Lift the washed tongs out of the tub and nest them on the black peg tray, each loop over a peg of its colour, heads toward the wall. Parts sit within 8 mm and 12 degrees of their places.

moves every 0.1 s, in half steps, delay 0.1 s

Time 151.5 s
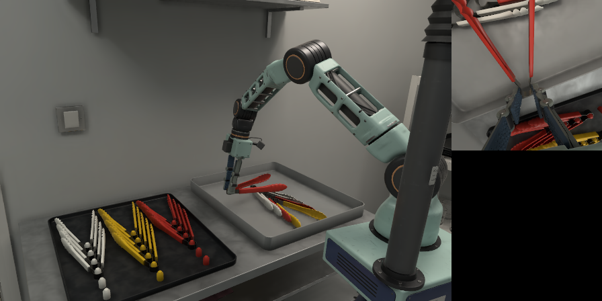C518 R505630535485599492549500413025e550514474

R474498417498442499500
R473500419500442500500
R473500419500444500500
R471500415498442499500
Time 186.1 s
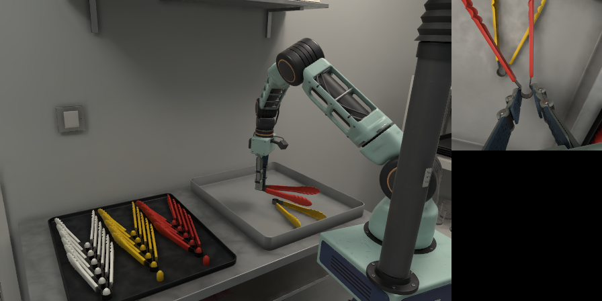C518 R533629544500600500465500406025e545513470

R463500431498442499500
R463500431500444500500
R465500433500444500500
R465500433497444500500
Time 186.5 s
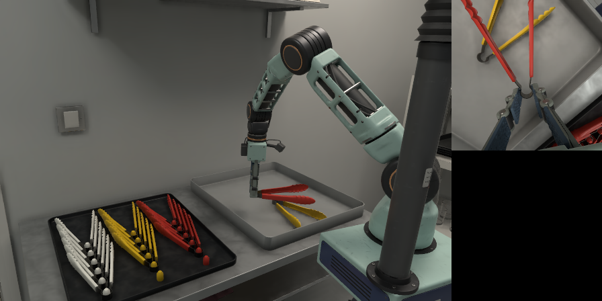C518 R526629530500600501508501400025e546507462

R463500431497442500500
R463500431498442499500
R463498428498442499500
R465498433498444499500
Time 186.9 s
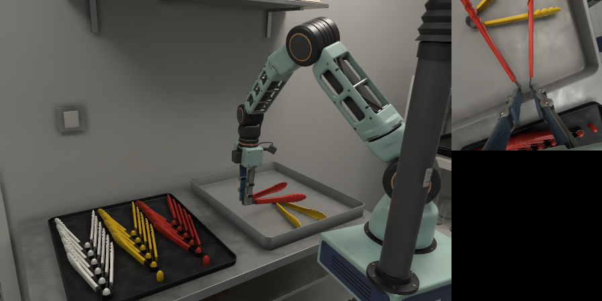C518 R517629514500600499550499414025e548502455

R465500433497444500500
R466500431499444502500
R464500430500444500500
R464500430500444500500
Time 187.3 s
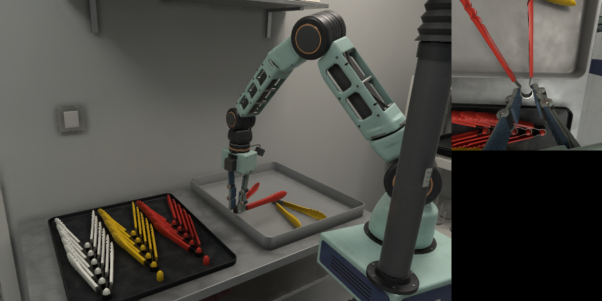C518 R509629497501600499585499447025e549499450

R465500433500444500500
R466500434498444499500
R465500433498442499500
R463500431500444500500
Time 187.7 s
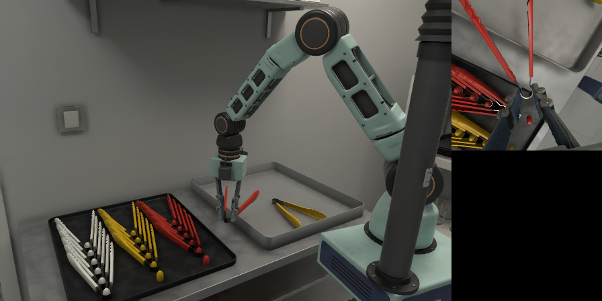C518 R502629485501600499598498482025e549497445

R463500428500442500500
R465504433500444500500
R465508435500444500500
R468514438500448500500
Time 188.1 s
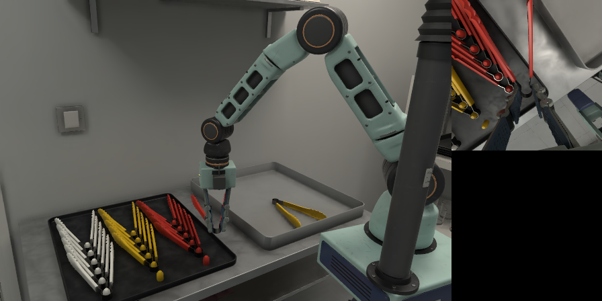C518 R495630470502600500597498526025e548497441

R472518446499458502500
R480524461499468502500
R486524476500478500500
R493516487
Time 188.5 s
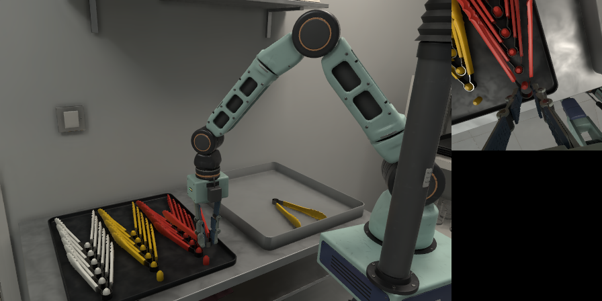C518 R490635461502600500587498549025e544500440

hold
R502500501499500502500
hold
R500500500500500500500
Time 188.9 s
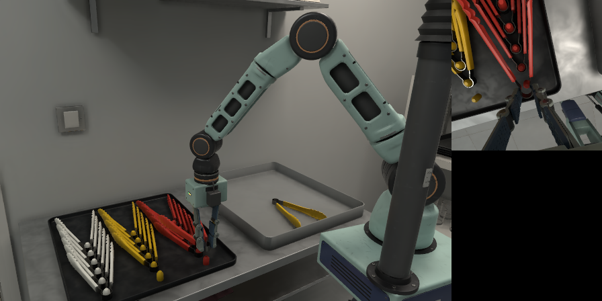C518 R490636460501600500586499551025e544500440

R500502500
R500516500
R501532498
R501540498
